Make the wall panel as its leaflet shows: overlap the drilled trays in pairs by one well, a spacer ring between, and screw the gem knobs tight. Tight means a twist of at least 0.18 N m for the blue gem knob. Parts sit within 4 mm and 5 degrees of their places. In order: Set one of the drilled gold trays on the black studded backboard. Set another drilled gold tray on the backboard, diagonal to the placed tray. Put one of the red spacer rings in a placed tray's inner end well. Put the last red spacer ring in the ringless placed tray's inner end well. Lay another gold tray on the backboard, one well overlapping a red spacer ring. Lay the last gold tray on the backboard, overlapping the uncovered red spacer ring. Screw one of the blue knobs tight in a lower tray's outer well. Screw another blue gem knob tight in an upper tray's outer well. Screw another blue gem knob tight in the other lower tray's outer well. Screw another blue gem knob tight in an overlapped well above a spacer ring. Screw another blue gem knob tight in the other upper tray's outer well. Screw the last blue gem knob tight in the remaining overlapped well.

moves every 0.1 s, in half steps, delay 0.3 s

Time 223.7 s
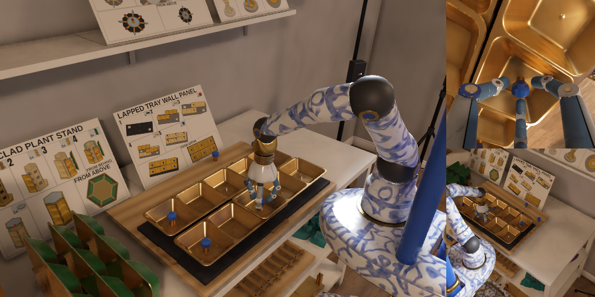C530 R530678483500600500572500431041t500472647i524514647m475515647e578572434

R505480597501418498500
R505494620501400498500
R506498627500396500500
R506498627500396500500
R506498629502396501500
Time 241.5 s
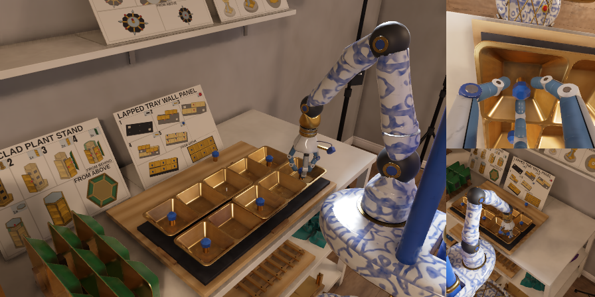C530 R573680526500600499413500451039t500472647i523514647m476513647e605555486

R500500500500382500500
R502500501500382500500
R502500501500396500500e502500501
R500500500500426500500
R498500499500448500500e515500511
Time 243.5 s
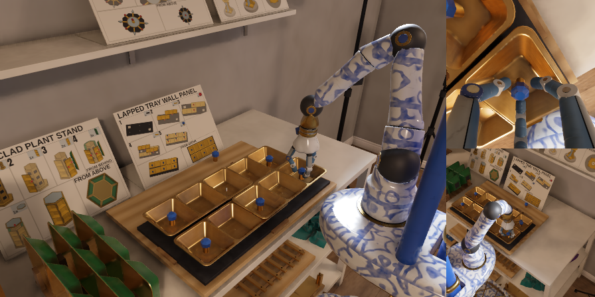C530 R573680527500600500592500460035t500475647i522513647m478513647e628561507

R501500498500534500500t500503499i499499499m502499499e501500503
R501500498500560500500t500508496i491495495m509494495
R500502500500588500500t500515493i484492491m516490491
R500500500500610500500t500519491i479489488m520487488
R500500500500618500500
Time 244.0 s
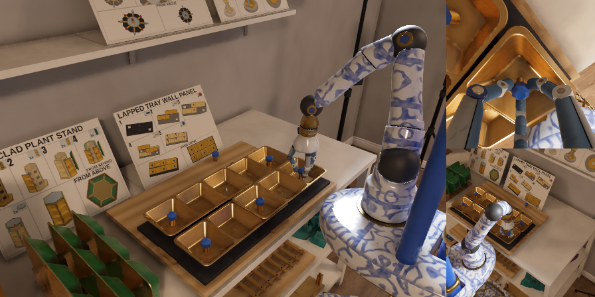C530 R573680526500600500585500448027t500478648i519510647m481511648e629561508

R500500500498620499500
R500498500498620499500
R500498500500618500500
R500500500500618500500
R500500500500618500500
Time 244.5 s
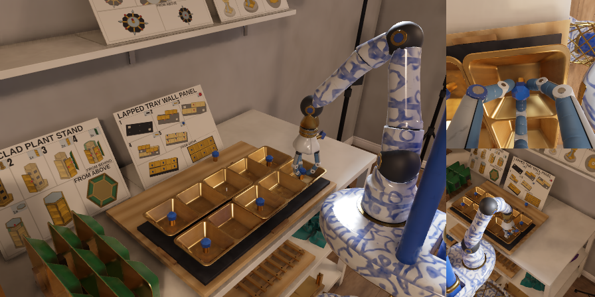C530 R573680526500600500505500400024t500481647i517509646m483511646e621557501

R500498500500618500500
R500498500498620499500
R499500502498620499500
R499500502500620500500m518485489
R499498502500618500500
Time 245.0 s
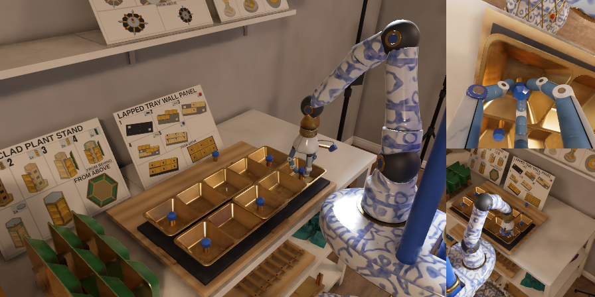C530 R573680526500600500420500440024t500481647i517510646m483511646e616555495

R499498502500620500500
R501500503500620500500
R502500501500618500500
R502500501500618500500
R502500501500618500500
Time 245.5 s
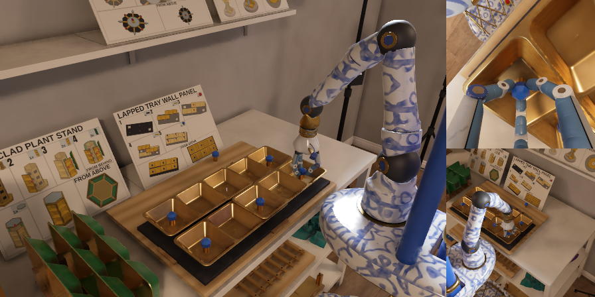C530 R573680526500600500416500555024t500481647i517509646m483511646e612555492

R502500501500620500500
R502500501500620500500
R502500501500620500500i479490489
R502500501500620500500
R502500501500618500500e500500496
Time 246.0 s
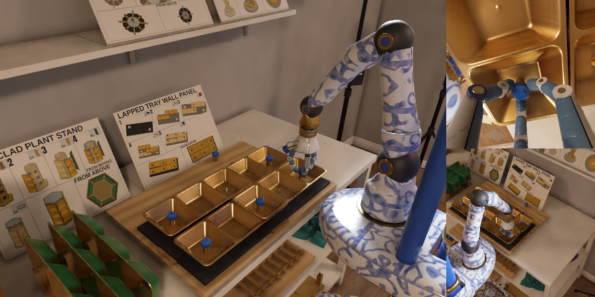C530 R573680526500600500511500599024t500481647i518509646m483511646e609555490

R502500501500620500500
R503500499500618500500
R501500498500620500500
R501500498500620500500
R501500498500614500500
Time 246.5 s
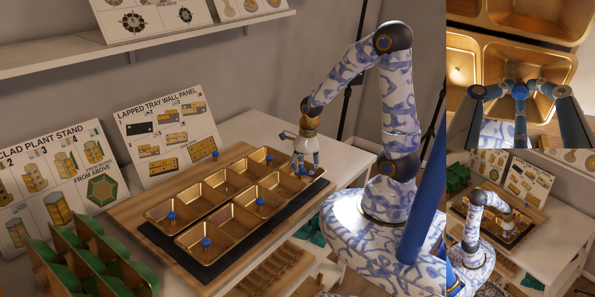C530 R573680526500600500594500535024t500480647i517509646m482510646e608555488

R500500500498586499500
R500500500498560499500
R501500498501546498500
R501500498501542498500
R501500498500542500500
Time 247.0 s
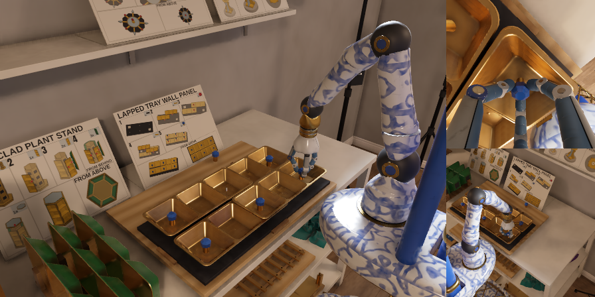C530 R573680526500600500580500439024t500480647i517510646m482510646e606555486

R501502498500548500500
R501502498499558497500
R500500500501552498500i482489489e415532436
R500500500503528499500
hold
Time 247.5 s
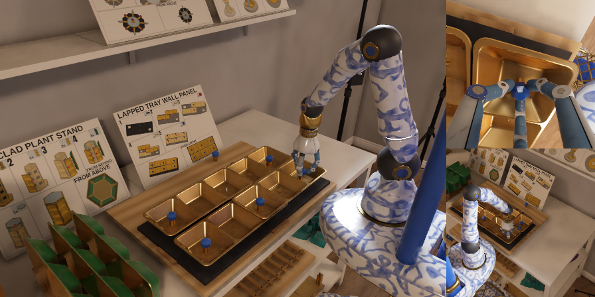C530 R573680526500600499547500412024t500480647i516510646m482510646e596556478

hold
R500500500500500500500
Rt500510496i489494495m511492495
R500500500500496500500t500501500i499499500m501499500e489504495
R500500500498494499500t500499500i501500500m499500500e486506493
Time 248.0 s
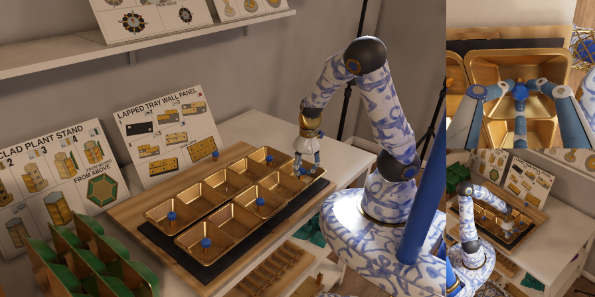C530 R573680526500600500524500403024t500480647i516510646m482510646e585560469

R498500499500494500500t500499500i501501500m499501500e489508495
R499500502500482500500t500499499i501501499m499501499e490506493
R500500500500456500500t500498499i502501499m498501499e493504497
R500500500500428500500t500494500i505502500m496503500
R500500500500404500500t500495500i505502500
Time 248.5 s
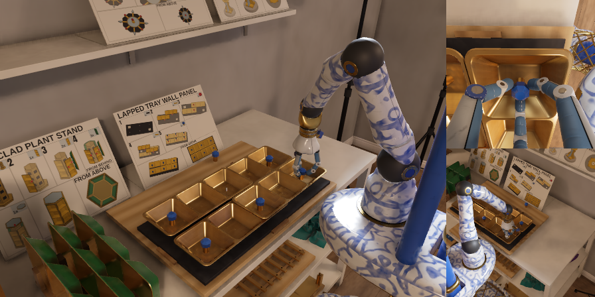C530 R573680526500600500529500404028t500478647i518511647m480511647e583561468

R500500500500388500500m498502500
R500500500500380500500
R500498500500380500500
R500498500500380500500
R499500502500382500500
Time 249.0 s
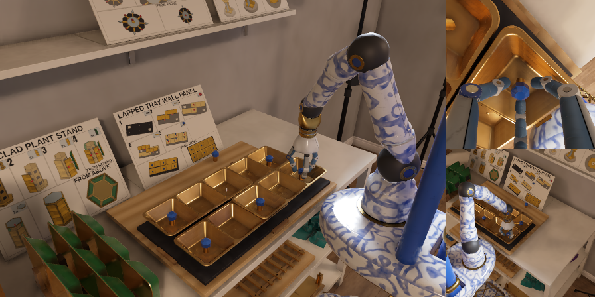C530 R573680526500600500589500454039t500473647i523513646m476514646e587559472

R500500500500382500500
R500498500500380500500
R500498500500382500500
R500500500500382500500
R500500500500382500500
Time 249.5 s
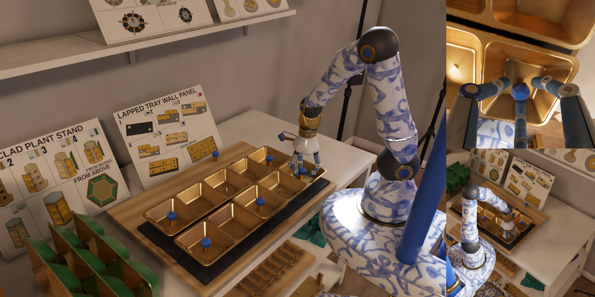C530 R573680526500600500581500559039t500472647i524514646m476514646e595556478

R502500501500382500500
R502500501500380500500
R499500502500380500500
R499498502500382500500
R500498500500382500500
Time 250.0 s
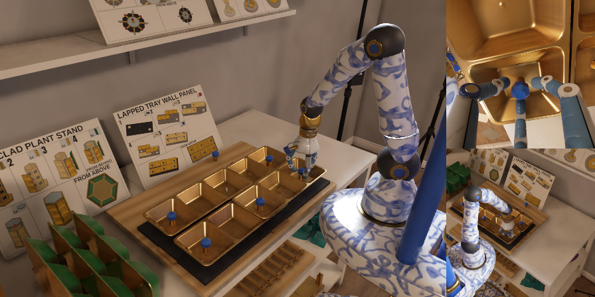C530 R573680526500600501494499600039t500472647i524514646m476514646e600555481

R500500500500380500500
R500500500500380500500
R500500500501382498500
R500500500501382498500
R500500500500382500500
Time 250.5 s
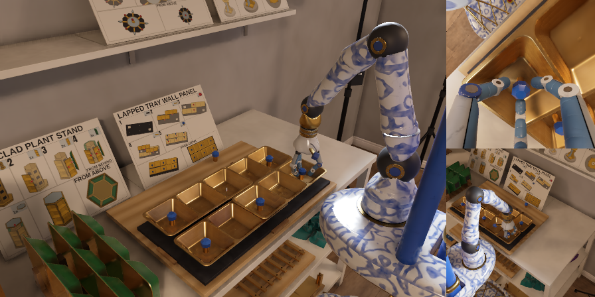C530 R573680526499600500404499529039t500472647i524514646m476514646e603555484

R500500500500380500500
R500500500500380500500
R500500500500380500500
R500500500500380500500
R500500500500382500500
